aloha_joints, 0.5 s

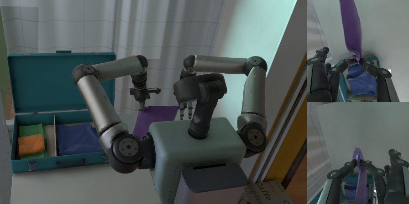R joints 121 28 -119 99 -73 15 -23, 580 -181 300, 14 -7 -99, -99 -1 -14, 0, tips 0 -9 146, 23 81 144, 0 7 147, -23 77 145. L joints 111 23 -105 95 -67 16 146, 579 32 308, 13 -22 -97, -93 31 -19, 0, tips 0 11 143, 23 -77 145, 0 -7 144, -23 -78 145. Torso joints 785. Base. Camera -670 447 1320, 76 -28 -59, -26 -96 13
[1.942, 0.398, -1.829, 1.651, -1.172, 0.271, 2.541, 0.00, 0.000, 0.011, 0.143, 0.023, -0.077, 0.145, 0.000, -0.007, 0.144, -0.023, -0.078, 0.145, 2.107, 0.487, -2.084, 1.728, -1.268, 0.267, -0.395, 0.00, 0.000, -0.009, 0.146, 0.023, 0.081, 0.144, 0.000, 0.007, 0.147, -0.023, 0.077, 0.145, 0.785, 0.000, 0.000, 0.000]

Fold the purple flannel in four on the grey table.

[1.918, 0.444, -1.808, 1.786, -1.171, 0.230, 2.626, 0.00, 0.000, -0.012, 0.130, 0.023, -0.077, 0.146, 0.000, 0.025, 0.122, -0.023, -0.078, 0.145, 2.149, 0.454, -2.151, 1.845, -1.254, 0.280, -0.288, 0.00, 0.000, 0.020, 0.127, 0.023, 0.081, 0.144, 0.000, -0.034, 0.117, -0.023, 0.078, 0.145, 0.785, 0.000, 0.000, 0.000]
